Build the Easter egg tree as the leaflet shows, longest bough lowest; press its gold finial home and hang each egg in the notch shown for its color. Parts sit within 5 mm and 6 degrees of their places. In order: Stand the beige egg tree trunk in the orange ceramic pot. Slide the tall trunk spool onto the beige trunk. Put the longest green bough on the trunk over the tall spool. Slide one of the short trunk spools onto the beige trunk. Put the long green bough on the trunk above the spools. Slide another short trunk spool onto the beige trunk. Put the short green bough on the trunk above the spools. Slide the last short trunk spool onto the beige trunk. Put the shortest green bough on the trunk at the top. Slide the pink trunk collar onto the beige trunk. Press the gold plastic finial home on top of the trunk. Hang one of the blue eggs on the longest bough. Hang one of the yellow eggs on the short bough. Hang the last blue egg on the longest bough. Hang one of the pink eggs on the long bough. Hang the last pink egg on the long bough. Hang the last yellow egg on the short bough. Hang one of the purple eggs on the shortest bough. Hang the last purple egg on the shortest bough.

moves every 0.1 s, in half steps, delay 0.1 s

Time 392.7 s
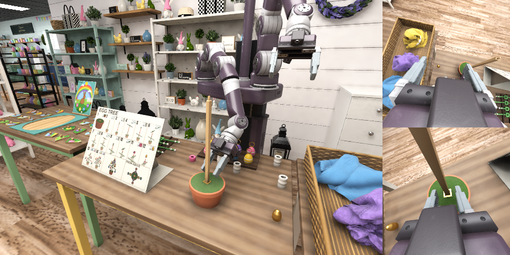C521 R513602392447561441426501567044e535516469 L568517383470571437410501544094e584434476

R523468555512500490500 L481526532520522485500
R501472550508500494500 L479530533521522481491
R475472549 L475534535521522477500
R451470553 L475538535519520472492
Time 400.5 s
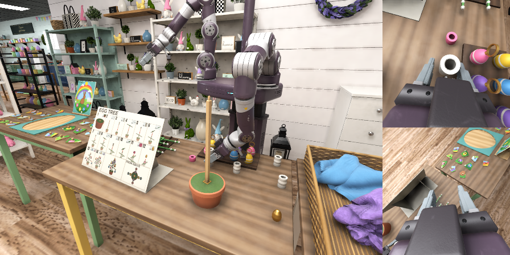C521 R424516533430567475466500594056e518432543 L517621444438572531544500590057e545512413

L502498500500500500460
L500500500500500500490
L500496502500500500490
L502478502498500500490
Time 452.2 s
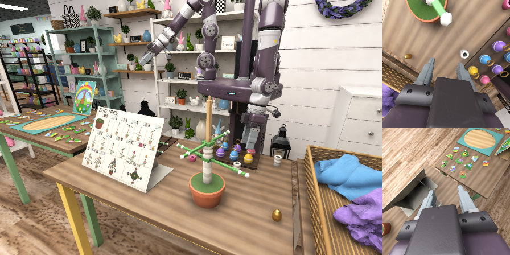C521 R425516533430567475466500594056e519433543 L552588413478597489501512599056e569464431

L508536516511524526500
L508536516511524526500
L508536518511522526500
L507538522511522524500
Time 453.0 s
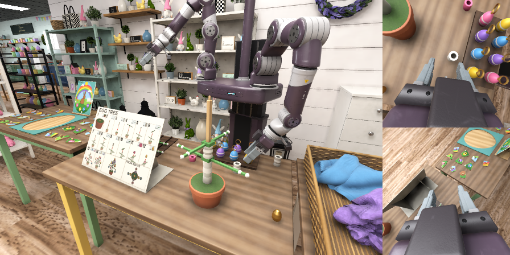C521 R425516533430567475466500594056e518433543 L555606422444580520535501594056e589491406

L504524518506510514500
L504514512504506508500
L502506506502504502500
hold
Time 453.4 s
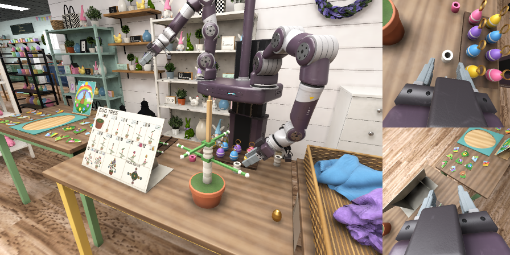C521 R425516533430567475466500594056e519433543 L556612425437572530543500590056e594501403

hold
hold
hold
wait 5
L490512508
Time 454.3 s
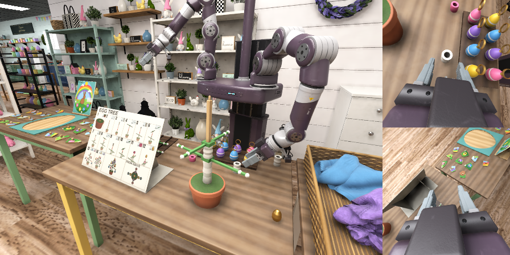C521 R425516533430567475466500594056e519433543 L556612425438572530544500590056e593502403

L476526513
L468536517
L465540519
L472532517
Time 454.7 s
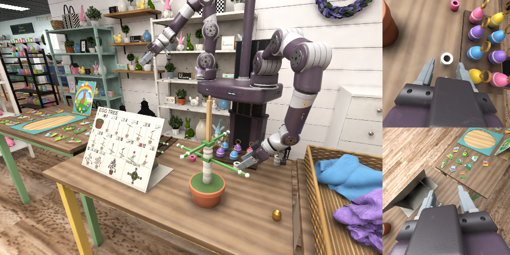C521 R425516533430567475466500594056e519433543 L552617428438572531544500590056e589507403

L480522511
L488512506
L494506504
hold
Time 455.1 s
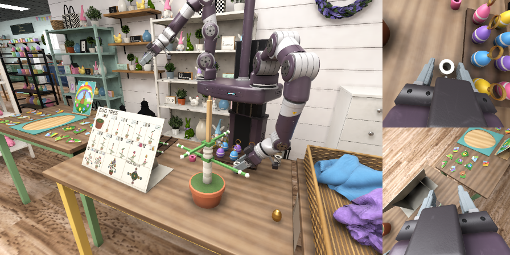C521 R425516533430567475466500594056e519433543 L547623430438572531544500590056e583513403

hold
hold
L500500502500500500460
L500500502500500500460
L500498500500500500460
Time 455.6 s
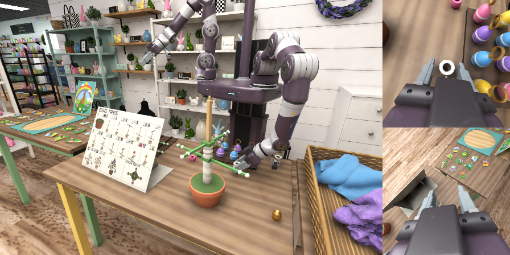C521 R425516533430567475466500594056e519433543 L546624430438572531544500590048e583514403

L500498500500500500490
L500488502500500502490
L500468502500500502490
L500444500500498500500
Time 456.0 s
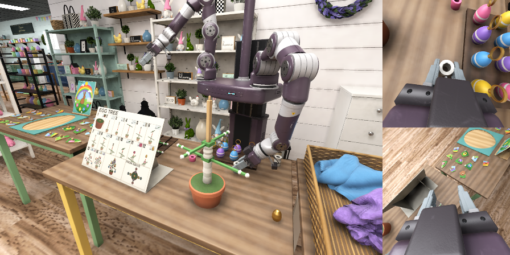C521 R425516533430567475466500594056e519433543 L546623430437572531544500590033e583513403

L500420500
L496404498500494500500
L492396494502488500500
L490396490502486500500
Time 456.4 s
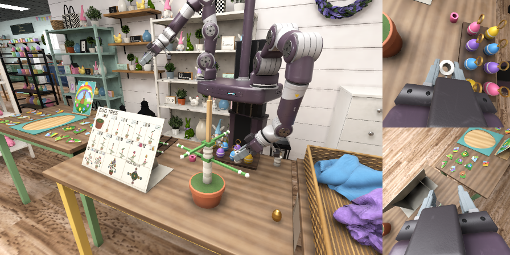C521 R425516533430567475466500594056e519433543 L546606430437573528541500591033e583496405

L488398488502486502500
L484398484502484502500
L483398480502482502500
L479400473502482502500
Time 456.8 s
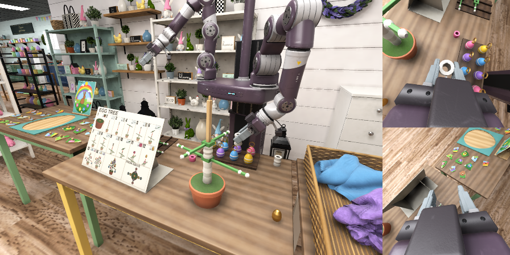C521 R425516533430567475466500594056e519433543 L544584426435573520529500596033e582473414

L473402469502482502500
L469404467500482502500
L467406465500482502500
L465406463502482504500
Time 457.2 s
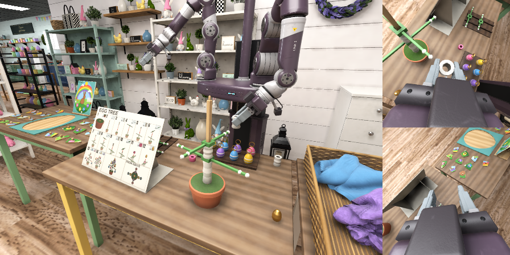C521 R425516533430567475466500594056e519433543 L538562420432573511515500599033e579453428

L463408463500482504500
L461410461500482502500
L459410459500482502500
L455412455500482504500
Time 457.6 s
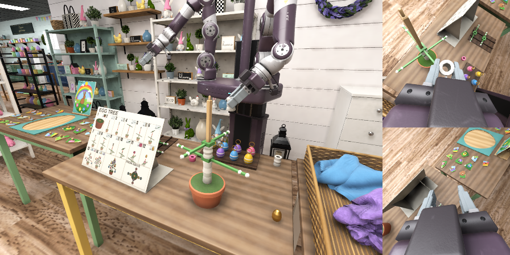C521 R425516533430567475466500594056e519433543 L530542412431572501501499600033e578441444

L451418451500480504500
L451432447498478502500
L450446441498476500500
L450466439498476500500
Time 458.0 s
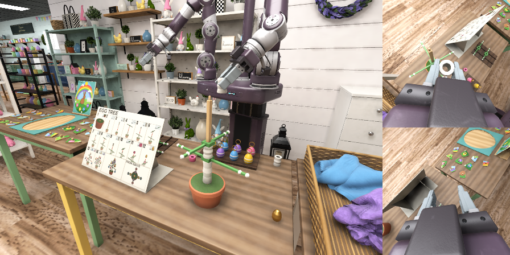C521 R425516533430567475466500594056e519433543 L520525401431571490486500599033e577436454

L452486441500478500500
L461498451500482500500
L475502465498486500500
L487502480498492500500
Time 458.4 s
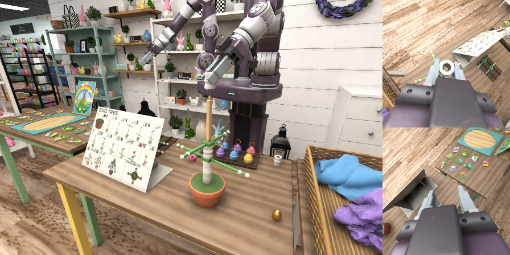C521 R424516533430567475466500594056e519433543 L509521389434572480470499595033e572438450

hold
hold
hold
L502500500
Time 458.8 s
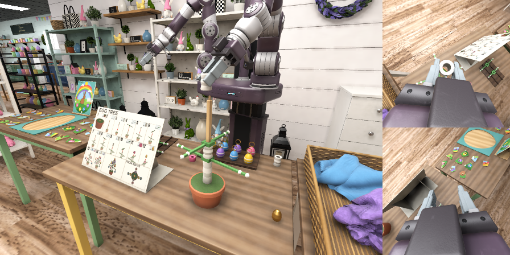C521 R424516533430567475466500594056e519433543 L507521386435572477467500594033e570438449

hold
L502500500
L502500500
hold
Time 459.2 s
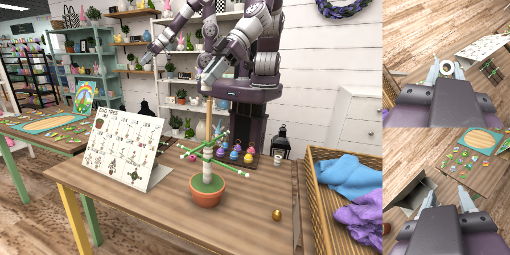C521 R424516533430567475466500594056e519433543 L507521386435572477467500594033e570438449

L502498500500498500500
hold
hold
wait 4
L508508506
